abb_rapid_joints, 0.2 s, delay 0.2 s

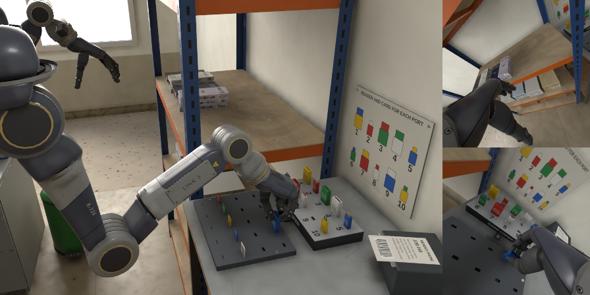R joints -6 22 9 94 -11 -80 12, 548 -233 47, 0 1 -100, 96 -28 0, 6, tips 15 37 124, 24 58 125, 6 57 125, -10 41 61, -21 40 56. L joints -87 -60 135 130 76 -107 15, 326 355 259, 0 0 -100, -100 0 0, 96, tips 15 12 123, 21 -106 124, 4 -106 125, -13 -107 122, -28 -104 102. Torso joints 635. Base. Camera 66 -790 583, 46 77 -44, 85 -52 -2
T_ROB_R: MoveAbsJ [-5.8,21.9,8.9,94.4,-10.9,-79.6,11.5], vmax, fine, tool0;
T_ROB_R: g_MoveTo 6.1;
T_ROB_R: Set_thumb [15.0,36.6,124.3];
T_ROB_R: Set_index [24.2,58.2,125.1];
T_ROB_R: Set_middle [6.0,57.1,125.3];
T_ROB_R: Set_ring [-10.1,40.5,61.1];
T_ROB_R: Set_little [-20.8,39.9,55.6];
T_ROB_L: MoveAbsJ [-86.7,-60.3,135.2,129.5,76.1,-107.2,15.2], vmax, fine, tool0;
T_ROB_L: g_MoveTo 96.0;
T_ROB_L: Set_thumb [15.1,12.0,123.1];
T_ROB_L: Set_index [21.1,-105.7,124.2];
T_ROB_L: Set_middle [4.0,-106.2,125.3];
T_ROB_L: Set_ring [-12.5,-106.9,121.5];
T_ROB_L: Set_little [-28.1,-104.4,102.2];
Set_torso [634.9];
Set_base [0.0,0.0,0.0];

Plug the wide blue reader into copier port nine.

T_ROB_R: MoveAbsJ [-4.1,29.5,9.0,88.9,-11.1,-80.8,9.5], vmax, fine, tool0;
T_ROB_R: g_MoveTo 0.0;
T_ROB_R: Set_thumb [16.9,53.3,118.6];
T_ROB_R: Set_index [22.7,51.2,122.6];
T_ROB_R: Set_middle [5.4,49.0,121.6];
T_ROB_R: Set_ring [-10.1,41.0,57.8];
T_ROB_R: Set_little [-21.2,40.6,52.7];
T_ROB_L: MoveAbsJ [-86.8,-60.3,135.1,129.5,76.0,-107.2,15.3], vmax, fine, tool0;
Set_base [0.0,0.1,0.0];
